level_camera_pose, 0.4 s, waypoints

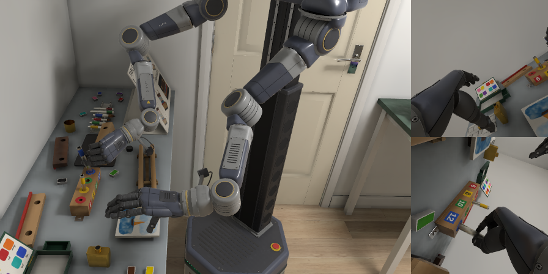R -335 694 902, -93 37 0, 0 -1 -100, 2, tips 16 35 124, 16 59 125, 7 45 63, -10 43 56, -22 42 51. L -137 637 605, -65 76 -4, 76 65 5, 96, tips 15 12 123, 21 -106 124, 4 -106 125, -13 -107 122, -28 -104 102. Base. Camera 788, 4 54 84, 100 -7 0
R416674476407537500500499400002t500500500i500500500m500500500r500500500l500500500 L466659401435576496576565505096t500500500i500500500m500500500r500500500l500500500 B500500500

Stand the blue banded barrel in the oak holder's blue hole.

R419677476411546499500498400000t501512496i501490497r501499500l501499501
